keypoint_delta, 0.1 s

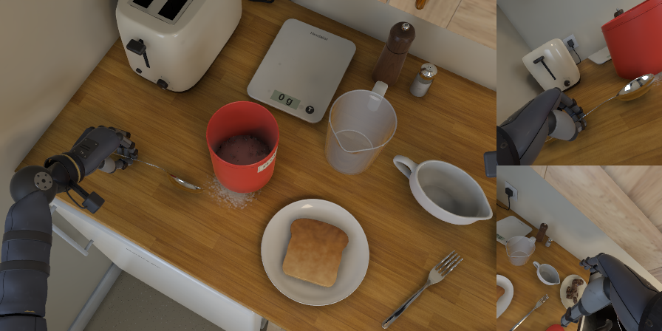R 326 584 206, 0 100 0, 49 0 87, 96, tips 15 -12 123, 21 106 124, 4 106 125, -13 107 122, -28 104 102. L -242 976 421, 31 93 17, -41 30 -86, 0, tips 16 -40 123, 20 -53 125, 4 -53 124, -12 -50 121, -27 -51 109. Camera 995, -1 92 38, 100 1 0

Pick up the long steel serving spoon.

R500500499500499500500499500 L496503480507492534506486532t500488495i499511495m500501500r500502499l500500500
